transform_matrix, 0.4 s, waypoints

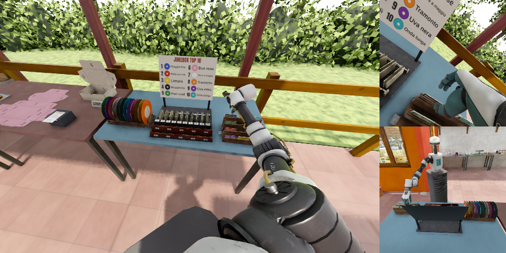R 506 -653 173, 5 -5 -100, 77 -63 7, 37, tips 15 20 124, 24 70 126, 6 73 125, -10 40 66, -21 39 60. Base. Head -32 43. Camera 77 -50 680, 60 -38 -70, -52 -85 1
matrix: 0.634 0.772 0.051 0.506 0.773 -0.632 -0.051 -0.653 -0.007 0.071 -0.997 0.173; gripper: 0.037; thumb: 0.015 0.020 0.124; index: 0.024 0.070 0.126; middle: 0.006 0.073 0.125; ring: -0.010 0.040 0.066; little: -0.021 0.039 0.060
base: 0.000 0.000 0.000
head: -0.550 0.751

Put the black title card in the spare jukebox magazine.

matrix: 0.634 0.771 0.051 0.506 0.773 -0.632 -0.051 -0.653 -0.007 0.072 -0.997 0.162; gripper: 0.015; thumb: 0.015 0.030 0.125; index: 0.024 0.060 0.126; middle: 0.007 0.060 0.126; ring: -0.009 0.040 0.066
